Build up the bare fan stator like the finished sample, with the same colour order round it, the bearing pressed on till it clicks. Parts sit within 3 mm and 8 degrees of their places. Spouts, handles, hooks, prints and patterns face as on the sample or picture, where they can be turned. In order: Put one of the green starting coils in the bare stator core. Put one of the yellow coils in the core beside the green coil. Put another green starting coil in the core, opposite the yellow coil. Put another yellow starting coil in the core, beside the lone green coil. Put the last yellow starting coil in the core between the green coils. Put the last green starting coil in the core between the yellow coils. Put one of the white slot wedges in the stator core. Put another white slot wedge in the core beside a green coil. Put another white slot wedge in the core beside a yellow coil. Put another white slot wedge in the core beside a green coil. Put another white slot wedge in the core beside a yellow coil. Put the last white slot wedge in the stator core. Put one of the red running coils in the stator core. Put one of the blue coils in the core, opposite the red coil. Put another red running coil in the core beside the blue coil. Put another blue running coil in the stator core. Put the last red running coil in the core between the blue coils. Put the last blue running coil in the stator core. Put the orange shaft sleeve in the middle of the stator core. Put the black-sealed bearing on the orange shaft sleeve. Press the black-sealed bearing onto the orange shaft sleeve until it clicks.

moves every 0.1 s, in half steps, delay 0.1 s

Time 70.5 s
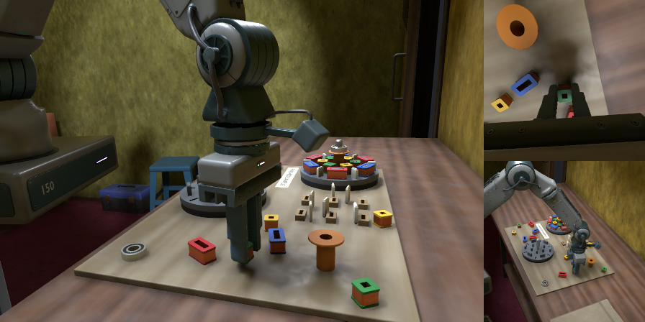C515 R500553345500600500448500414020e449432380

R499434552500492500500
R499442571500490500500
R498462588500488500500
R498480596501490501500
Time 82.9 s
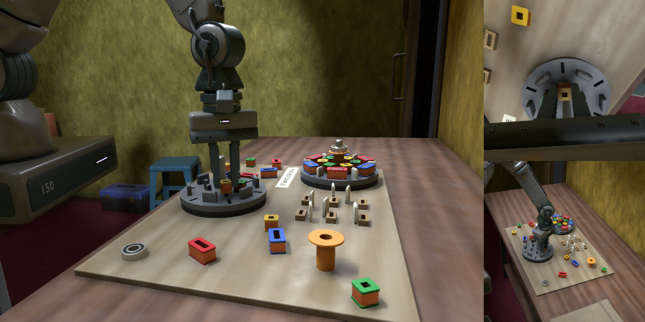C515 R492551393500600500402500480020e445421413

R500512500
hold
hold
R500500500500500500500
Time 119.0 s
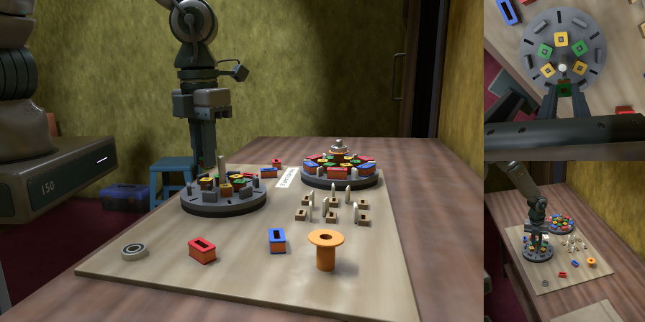C515 R483542396500600500567500426020e432413400

R499520501
R500512500
hold
hold
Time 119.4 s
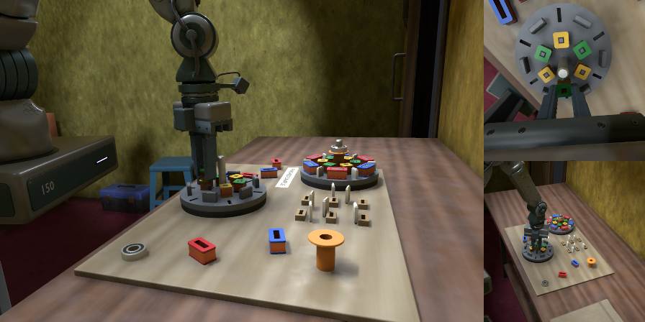C515 R483546396500600500567500426020e434415399

R500500500
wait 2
R500504497
R500508497
R500512497
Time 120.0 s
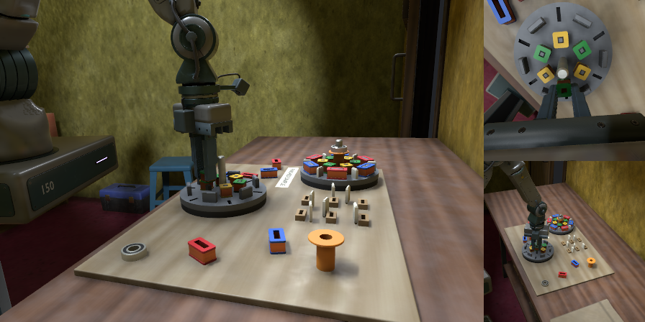C515 R483547396500600500567500426020e435415399

R500512500
R500512500
R500510500
hold
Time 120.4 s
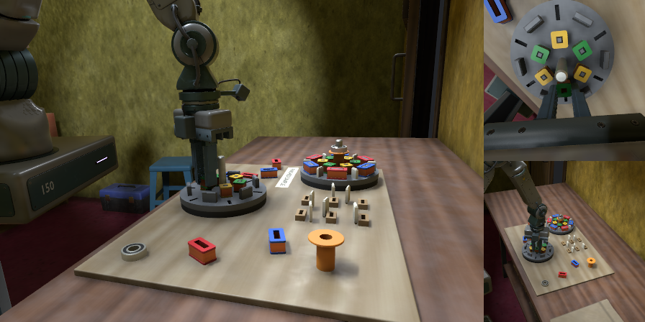C515 R483549396500600500567500426020e437416398

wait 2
R500504500
R500508500
R500514500
R500518500
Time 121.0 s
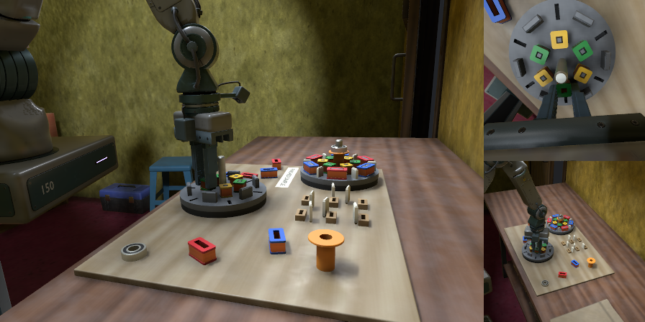C515 R483550396500600500567500426020e438417398

R500516500
R500512500
hold
hold
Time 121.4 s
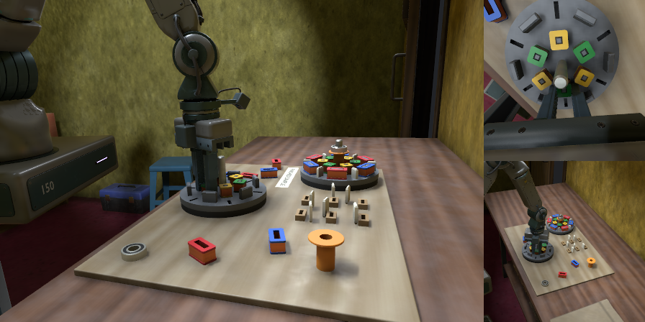C515 R483553396500600500567500426020e440418398

R500500500
hold
hold
hold
R500500500500500500510
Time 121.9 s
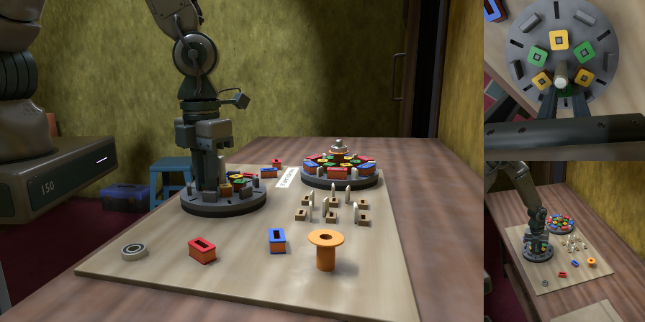C515 R483553396500600500567500426020e439418398

R500500500500500500504
hold
hold
hold
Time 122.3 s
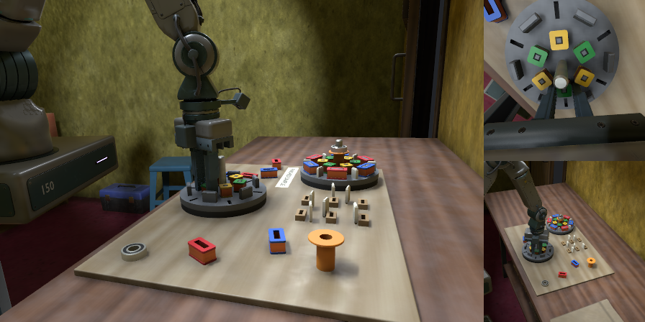C515 R483553396500600500567500426024e439418398

R500494500
R500486500
R500464500
R500442500
R500430500
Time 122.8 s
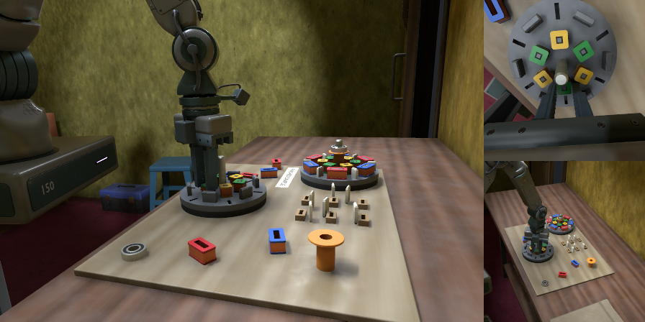C515 R484548396500600500567499426024e434415399

R500430500501500501495
R509444498501498501500
R519462494
R537482488500494500500
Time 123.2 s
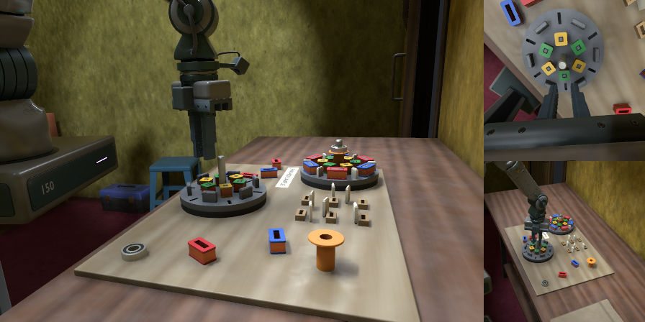C515 R484535395500600500568500426019e427411400

R555494483500490500500
R578504476500486500500
R592510471500486500500
R601522468500486500500
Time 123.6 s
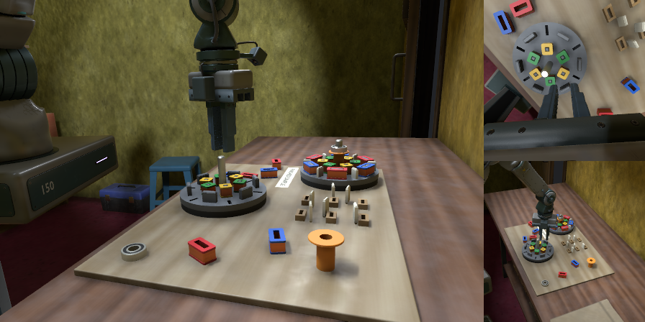C515 R497534391500600500573500431019e436416396

R602530467500486500500
R602540467500486500500
R602548467500486497500
R592548471500486497500
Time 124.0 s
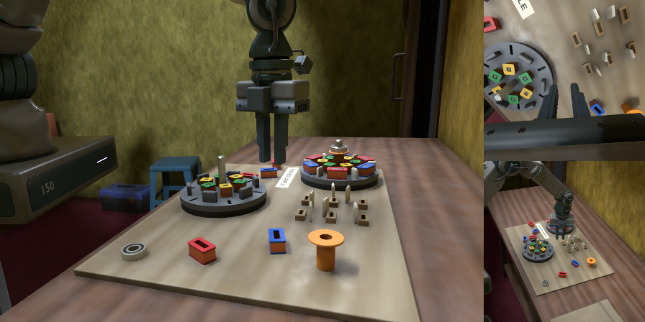C515 R518540384499600500579501439019e451430390

R578540476499486499500
R555528483499490499500
R536518489499492499500
R517508495
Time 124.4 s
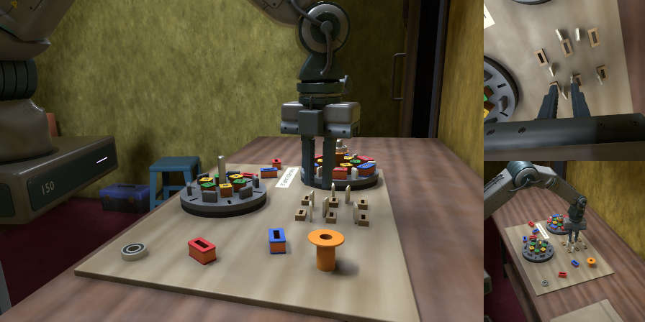C515 R532548380500600500584500446019e460441387

hold
R500502500
hold
hold
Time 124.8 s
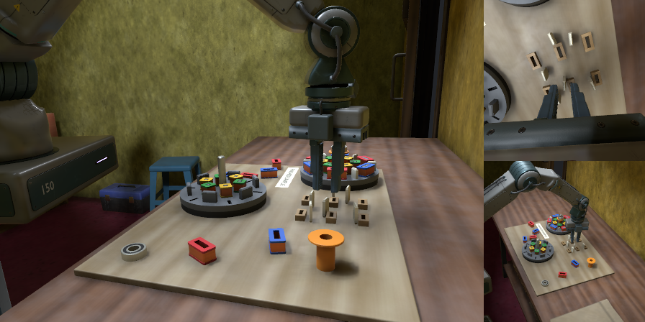C515 R533549379500600499585500447019e461442387

hold
R500508500
R499516499
R499524499
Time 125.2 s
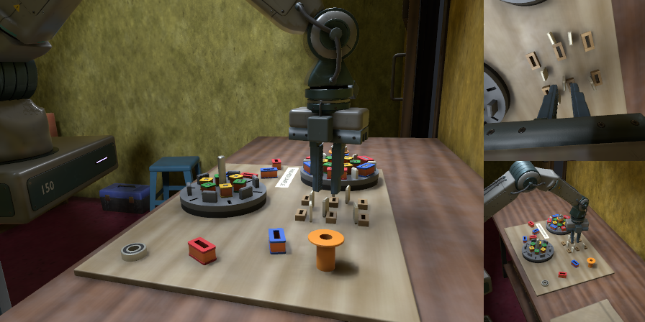C515 R533550379500600499585500447019e461443387

R500526500
R500524500
R500518500
hold
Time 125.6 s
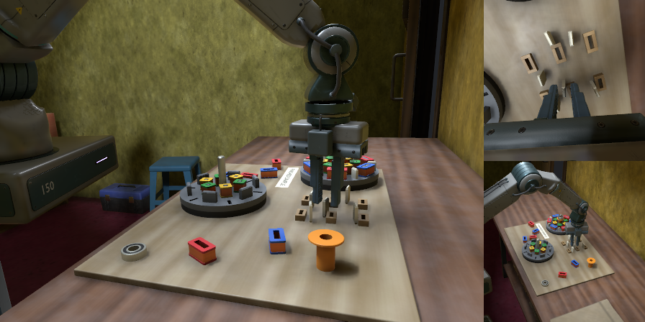C515 R533555379500600499585500447019e463445387

hold
R500500500500500500481
hold
hold
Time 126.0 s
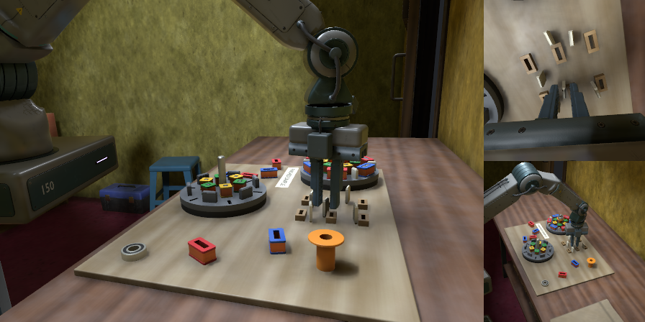C515 R533555379500600499585500447004e463445387

hold
hold
hold
R500492500
R500480500
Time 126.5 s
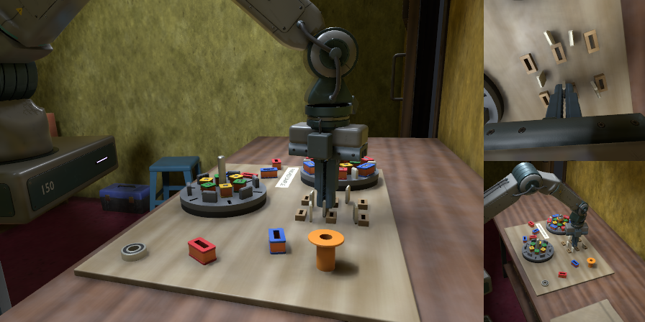C515 R533555379500600499585500447004e463445387

R499462501
R493448501500502500500
R477438504500504500500
R459434508500508500500
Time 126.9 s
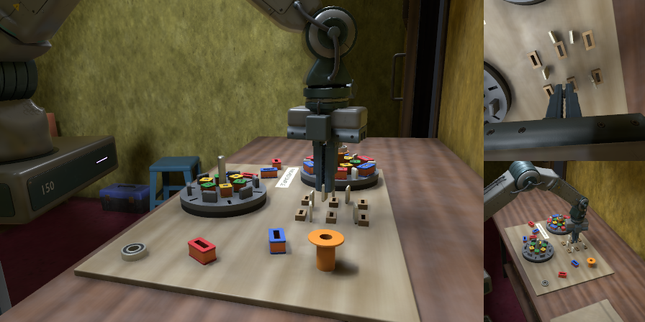C515 R531545379500600499584500446004e458439388

R434442514500510500500
R414456518501512501500
R400474520501514501500
R394488520501514501500
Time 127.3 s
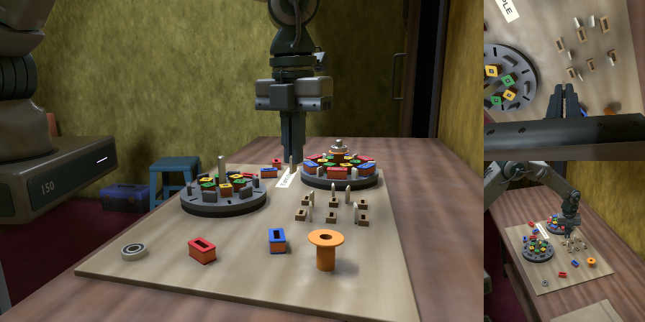C515 R515536383500600500579499439004e446425391

R393498521501514501500
R391502523500514500500
R393508521499514501500
R397514520499514501500
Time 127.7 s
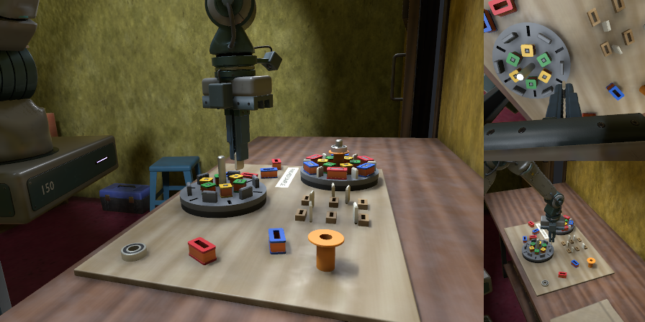C515 R493536387501600500573499431004e433415395

R416522517501512501500
R434528514501510501500
R459534508501508501500
R477536504
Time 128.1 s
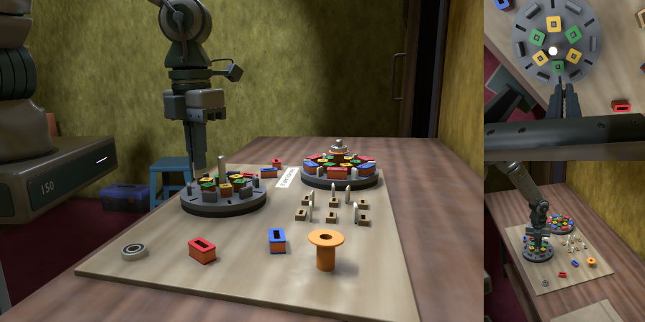C515 R479542390500600500567500426004e429412397

R490532501500502500500
R496526501
R499518501
R500512500
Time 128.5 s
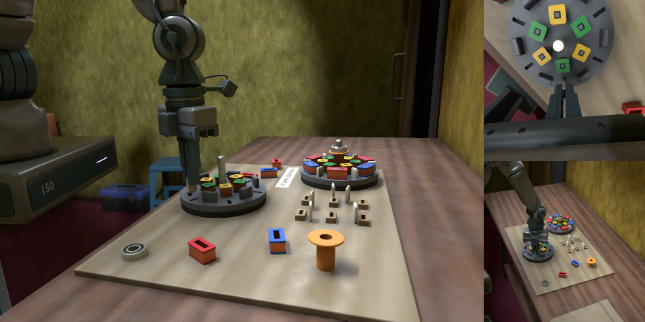C515 R478548391500600500567500425004e432414396

hold
hold
hold
R501504499
R501508499500498500500
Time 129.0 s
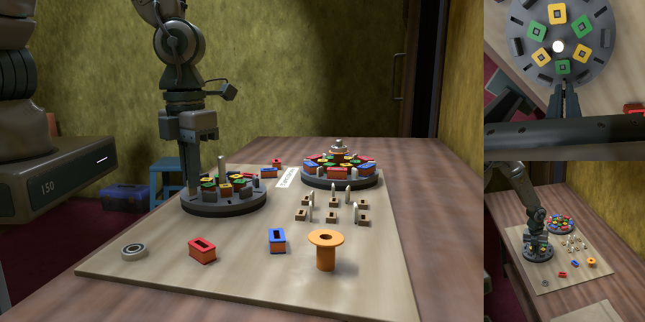C515 R478548391500600500567500425004e433415396

R500512500
R500512500
R500512500
R500510500
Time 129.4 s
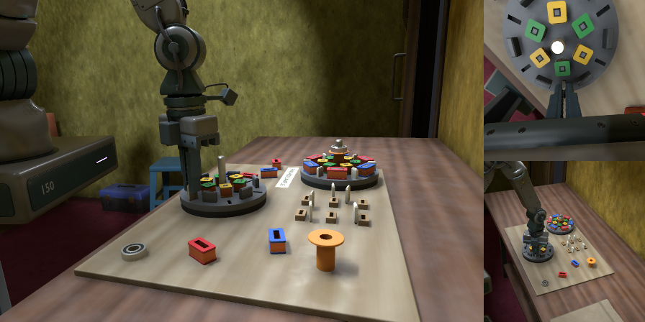C515 R478551391500600500567500426004e435416395

R500508500
hold
hold
hold
R500508500
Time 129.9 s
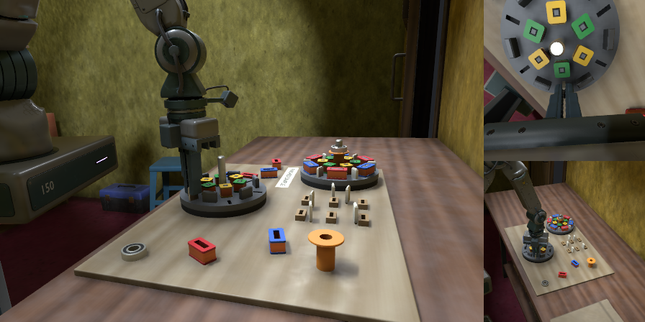C515 R478551391500600500567500426004e436416395

R500512500
R500514500
R500512500
R500510500
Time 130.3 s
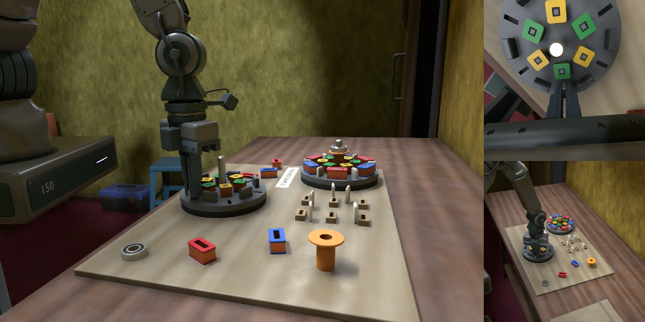C515 R478553391500600500567500426004e437417395

hold
hold
R501500499
hold
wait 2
